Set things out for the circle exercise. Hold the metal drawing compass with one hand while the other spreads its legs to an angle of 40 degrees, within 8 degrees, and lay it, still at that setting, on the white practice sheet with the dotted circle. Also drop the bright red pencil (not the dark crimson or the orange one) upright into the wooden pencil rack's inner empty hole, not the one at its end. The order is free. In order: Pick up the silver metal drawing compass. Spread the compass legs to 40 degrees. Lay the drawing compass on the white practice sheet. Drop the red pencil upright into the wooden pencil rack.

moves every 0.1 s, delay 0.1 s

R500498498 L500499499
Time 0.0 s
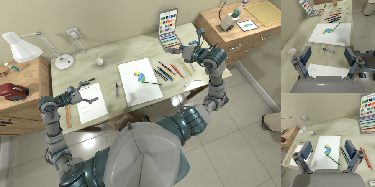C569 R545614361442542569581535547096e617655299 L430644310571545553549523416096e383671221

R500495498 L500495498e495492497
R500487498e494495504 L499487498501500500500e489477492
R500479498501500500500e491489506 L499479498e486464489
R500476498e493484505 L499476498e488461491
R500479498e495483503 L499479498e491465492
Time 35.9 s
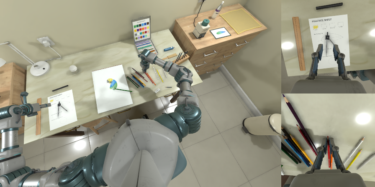C569 R506712388500600500583500555007e571652339 L331681297491591540598500521032e364639201

hold
hold
R513487501505500503500
R525474502510500506500
R533464503512500508500
R536462503513500509500
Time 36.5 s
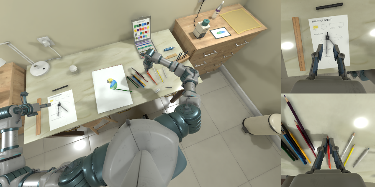C569 R515703389492599513583499555007e586648335 L331681297491591540598500521032e365639201

R537462503513500509500
R537463503514500509500
R537465504514500509500
R538469504515499510500
R539473503515499510500
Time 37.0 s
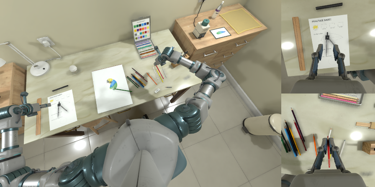C569 R535685391475589538583500555007e612632321 L330681297491591540598500521032e364639201

R539476503515500510500
R538479503515500509500
R538481503516500509500
R538482503516500510500
R538482503515499510500
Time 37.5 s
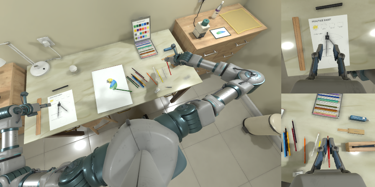C569 R556675393461569561584499554007e626606303 L330681297491591540598500521032e364639201

R536484502514499509500
R533486502513500508500
R531488501512500508500
R529490500511500508500
R528492499510500507500
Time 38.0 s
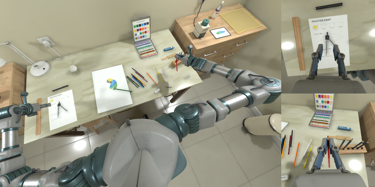C569 R573668395451546574584499555007e631605289 L330681297491591540598500521032e364639201

R530490500511500508500
R535487501513501509500
R537486503515501509500
R538486504516500509500
R534487508515500509500
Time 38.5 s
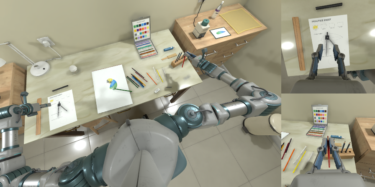C569 R592662397446518582584499555007e634614281 L330681298491591540598500521032e364639201

R529490512514500509500
R514495518510501507500
R496502524505501503500
R486505525
R486505521
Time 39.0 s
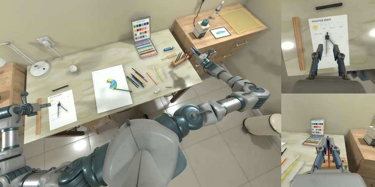C569 R596661408445500584584499555007e630618293 L330681297491591540598500522032e363639201

R490503512
hold
hold
R500498498
hold
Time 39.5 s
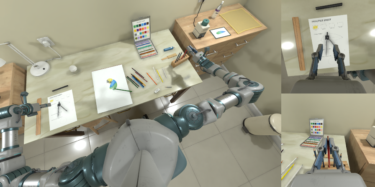C569 R594662411446500584584499554007e629618297 L330681297491591540598500522032e363639201

hold
hold
R499498498
hold
hold
hold
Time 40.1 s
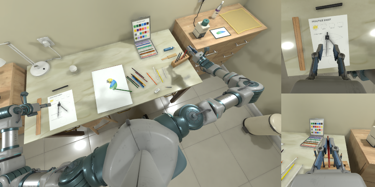C569 R594662411446500584584499554007e629618297 L330681297491591540598500521032e364639201

R499498500
R498500501
R497501502
R498501502
R498501502
R497501503
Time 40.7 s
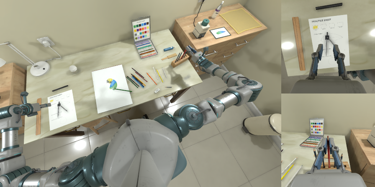C569 R593664412446500584584499554007e628618299 L330681297491591540598500521032e364639201

R497501503
R498501502
R498502501
R499503500
R500503499
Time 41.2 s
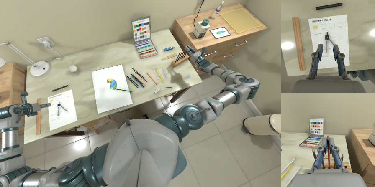C569 R591666414446500584584499554007e626618302 L330681297491591540598500521032e364639201

R501503499
R500503499
R499504499
R499504499
R500503499
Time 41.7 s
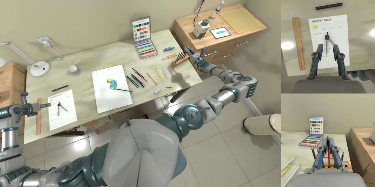C569 R591669414446500584584499554007e625619304 L330681297491591540598500521032e364639201

R501503498
R500503498
R500503499
R499504499
R499504499
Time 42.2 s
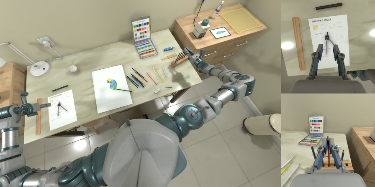C569 R592672414446500584584499554007e624619307 L330681297491591540598500521032e364639201

R500503499
R500503499
R500504499
R500504499
R500503499
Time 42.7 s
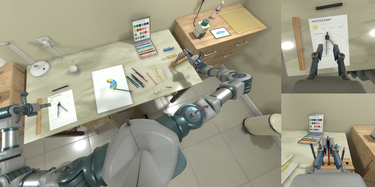C569 R592675414446500584584500554007e623620309 L330681297491591540598500521032e364639201

R500501499
hold
hold
R500498499500500500510
R500498499501500500507
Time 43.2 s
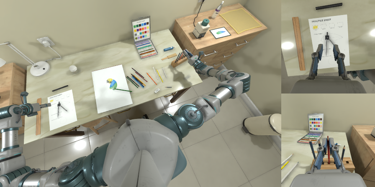C569 R592676414446500584584500554007e622620309 L330681297491591540598500521032e364639201

hold
R503498493500500500500
R509497484
R516494474
R520491467e515493473
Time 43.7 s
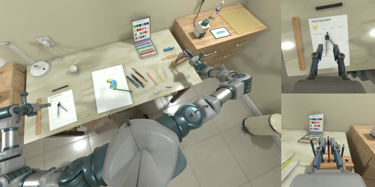C569 R595676410446500584584499554014e626619303 L330681297491591540598500521032e364639201

R520487465e515489470
R519482468
R513485477
R505492490
R500497498
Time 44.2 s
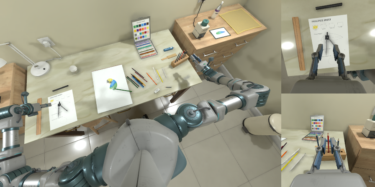C569 R604671396446500584584500554014e631615290 L330681298491591540598500521032e363640202

hold
hold
hold
hold
hold
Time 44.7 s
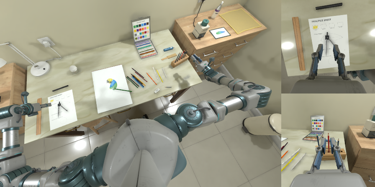C569 R604670396446500584584500554014e631615290 L330681298491591540598500521032e363640202

hold
hold
hold
hold
hold
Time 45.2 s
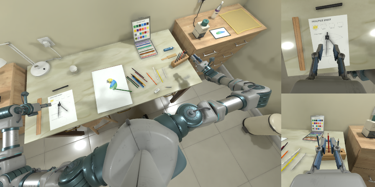C569 R604670396446500584584500554014e631615290 L330681298491591540598500521032e363640202

hold
hold
hold
hold
hold
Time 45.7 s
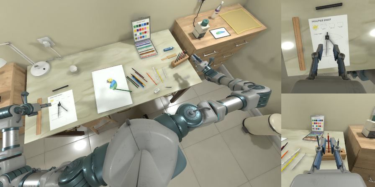C569 R604670396446500584584500554014e631615290 L330681298491591540598500521032e363640202

done
